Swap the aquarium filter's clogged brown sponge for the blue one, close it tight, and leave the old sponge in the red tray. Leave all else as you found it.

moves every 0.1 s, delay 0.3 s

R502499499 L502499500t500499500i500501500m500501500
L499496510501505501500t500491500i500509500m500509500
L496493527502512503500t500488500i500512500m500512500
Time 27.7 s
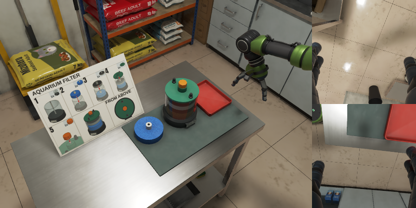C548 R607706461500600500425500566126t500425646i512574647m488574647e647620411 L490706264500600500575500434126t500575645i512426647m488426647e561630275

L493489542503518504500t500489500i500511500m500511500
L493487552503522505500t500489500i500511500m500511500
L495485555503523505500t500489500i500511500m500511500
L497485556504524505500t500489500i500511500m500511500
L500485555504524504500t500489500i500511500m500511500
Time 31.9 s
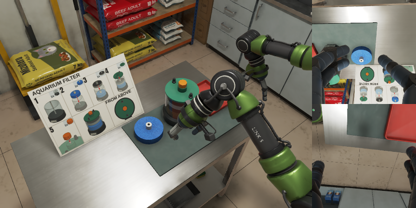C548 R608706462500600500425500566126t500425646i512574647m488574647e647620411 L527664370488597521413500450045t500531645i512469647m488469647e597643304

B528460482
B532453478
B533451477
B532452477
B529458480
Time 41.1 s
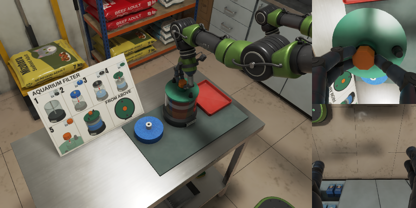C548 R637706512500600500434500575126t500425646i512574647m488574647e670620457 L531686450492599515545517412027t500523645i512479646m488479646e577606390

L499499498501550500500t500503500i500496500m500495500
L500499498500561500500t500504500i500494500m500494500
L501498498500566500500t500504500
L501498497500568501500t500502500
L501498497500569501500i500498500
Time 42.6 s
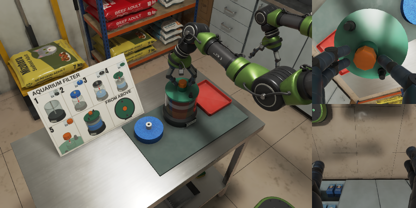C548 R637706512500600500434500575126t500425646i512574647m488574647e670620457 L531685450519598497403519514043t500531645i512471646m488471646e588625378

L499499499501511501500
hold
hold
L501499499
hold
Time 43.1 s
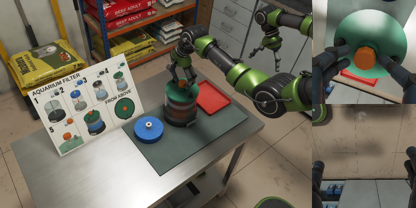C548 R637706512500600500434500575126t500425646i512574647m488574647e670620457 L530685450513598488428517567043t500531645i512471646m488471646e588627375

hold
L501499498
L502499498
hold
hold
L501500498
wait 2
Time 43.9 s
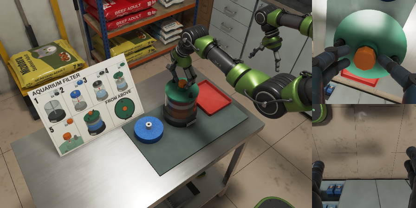C548 R637706512500600500434500575126t500425646i512574647m488574647e670620457 L530685450512599488428517568043t500531645i512471646m488471646e588627375

hold
L501499499t500492500i500508500m500508500
L501499500500498500500t500489500i500512500m500511500
L501499500500497500500t500489500i500512500m500511500
L501499499500495500500t500499500i500499500m500499500
L501499498500488500500t500496498i500500499m500500499
L501499498500477500500t500491496i500504497m500505497
L501499498500459499500t500487495i500507497m500508497
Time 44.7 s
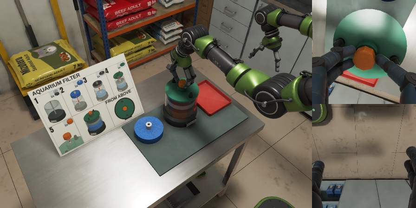C548 R637706513500600500434500575126t500425646i512574647m488574647e670620457 L530685450513599488427517567030t500525646i512479647m488478647e588627375

L501499497500443500500t500488496m500507498
L501498497500432500500t500487496i500507498
L501498497500427501500m500507499
L502498497499425501500
L502498498499424501500
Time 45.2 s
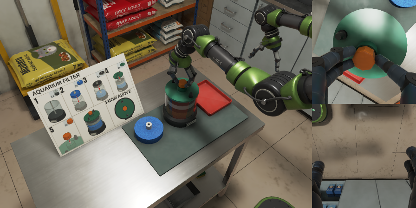C548 R637706513500600500434500575126t500425646i512574647m488574647e670621457 L530686450517598494408518535029t500525645i512479645m488479645e588626377

L502498498499424501500
L502498498499424500500
L501498498499424500500
L501498499499424500500
L501498499499425500500
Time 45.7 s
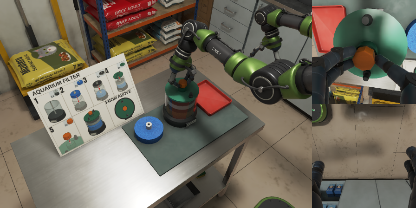C548 R637706512500600500434500575126t500425646i512574647m488574647e670621457 L530686450514598511421518441029t500525645i512480645m488479646e586620383

L501498499499425500500
L501498499499424499500
L501498499500424499500
L501498499500424499500
L501498499500424499500
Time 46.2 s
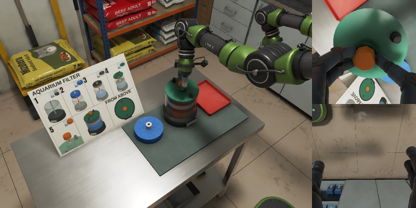C548 R637706512500600500434500575126t500425646i512574647m488574647e670620457 L531686450497598518510518402029t500525645i512479645m488479646e580610388

L501498499500424499500
L500498499501424499500
L500498499501424499500
L500498499501424499500
L499498499501424499500
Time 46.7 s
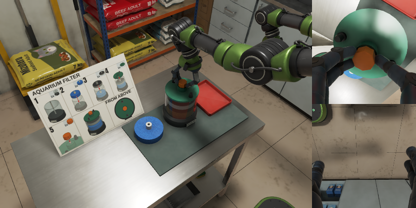C548 R637706512500600500434500575126t500425646i512574647m488574647e670620457 L531685451483598507589518459029t500525645i512480645m488479646e577609387

L499498499502427500500i500506499m500508498
L500498498502446500500
hold
hold
L500498498501495500500
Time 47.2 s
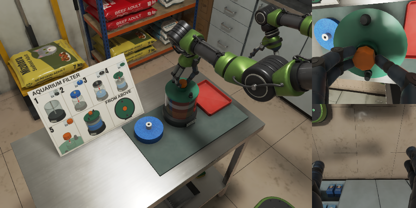C548 R637706513500600500434500575126t500425646i512574647m488574647e670620457 L531685451485598489582518555029t500525645i512480646m488479646e580618380

hold
hold
L500498497500501500500t500491498i500505499m500506498
L500498497500503500500t500497499i500502499m500502499
L500498497500508500500t500501500i500499500m500499500
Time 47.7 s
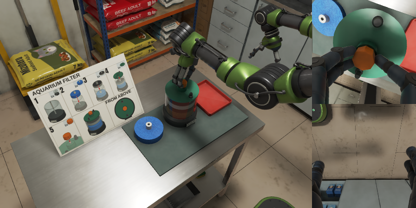C548 R637706513500600500434500575126t500425646i512574647m488574647e670621457 L531685451489598487564517575029t500525645i512479646m488479646e581621378

L500498497500517500500t500502500i500498500m500498500
L500499497500535500500t500503500i500496500m500496500
L500499497500554500500t500503500i500496500m500495500
L501499498500567500500
L502498499500573499500i500498500m500498500
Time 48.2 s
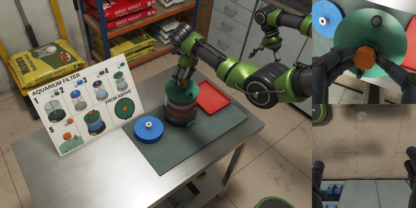C548 R637706512500600500434500575126t500425646i512574647m488574647e670621457 L531685450488598487569517570032t500527645i512478646m488478646e581621378

L502498498500575499500
L502498498500576499500
L502498497500576499500
L503498497499577499500i500499500m500499500
L503498496499577499500
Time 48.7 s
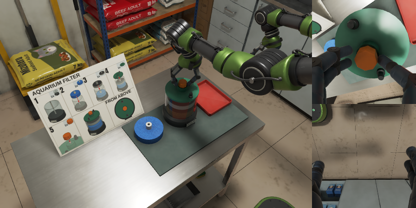C548 R637706512500600500434500575126t500425646i512574647m488574647e670620457 L530685450482598501598518494040t500530645i512474646m488473646e577612384

L502498496499577500500
L502498496499576500500t500499500i500498500m500498500
L502498497499576500500
L502499497499577500500i500498500
L501498497499577501500
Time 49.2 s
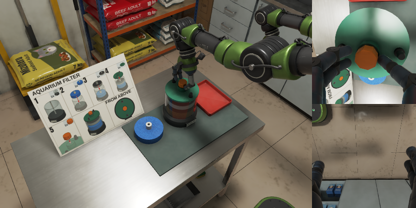C548 R637706512500600500434500575126t500425646i512574647m488574647e670621457 L530685451492598517543519412041t500531645i512473646m488473646e578608389

L501499497499577501500t500501500
L501499497499577501500
L500499498500577501500
L500499498500576501500
L499499498500576501500
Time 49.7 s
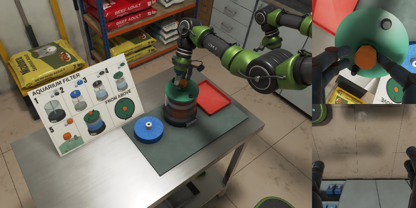C548 R637706512500600500434500575126t500425646i512574647m488574647e670621457 L530685451511598515444519419042t500530645i512471646m488471646e584616385

L500499498501576501500
L500499498501576501500
L500499499501573501500
L498498499502553502500
L498499499
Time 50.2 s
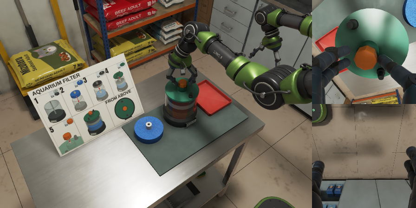C548 R637706512500600500434500575126t500425646i512574647m488574647e670620457 L531685451519598498402519508043t500531645i512471646m488471646e588624379

L499499499501513501500
hold
hold
hold
hold
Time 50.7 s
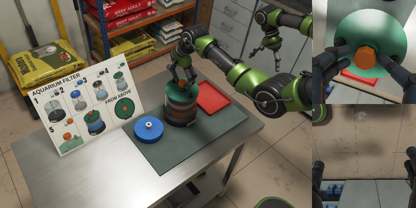C548 R637706512500600500434500575126t500425646i512574647m488574647e670620457 L530685450513598488428517567043t500531645i512471646m488471646e588627375

L501499499500499500500t500497500i500504500m500503500
L501499499500497500500t500489500i500511500m500511500
L501499499500496500500i500511500
L501499499500494500500t500495500i500510500m500511500
L501499498500488500500t500498499i500500499m500499500
L501500498500478500500t500493497i500503498m500502498
